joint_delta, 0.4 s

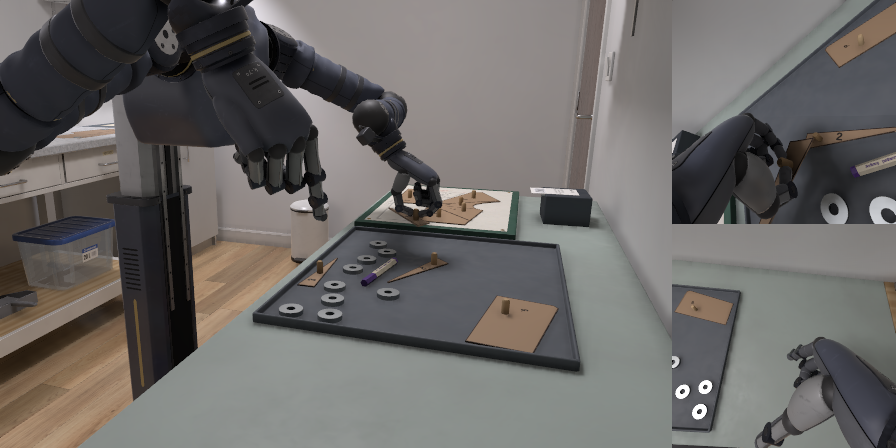R joints 10 68 19 100 84 -101 35, 426 -456 255, -26 48 -84, 88 -23 -41, 72, tips 15 -12 123, 15 106 124, 6 44 75, -10 40 66, -21 39 60. L joints 59 40 -84 126 25 -89 86, 454 101 87, 0 0 -100, -100 -3 0, 2, tips 17 -33 106, 18 -57 108, 6 -44 71, -9 -40 63, -21 -40 57. Torso joints 714. Base. Camera 687 -977 363, -34 90 -26, 94 35 0

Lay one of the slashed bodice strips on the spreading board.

Rt500500500i500500500m500500500r500500500l500500500 L487567542524516455552499t500499500i500502499m500500500r500500500l500500500 B500500500
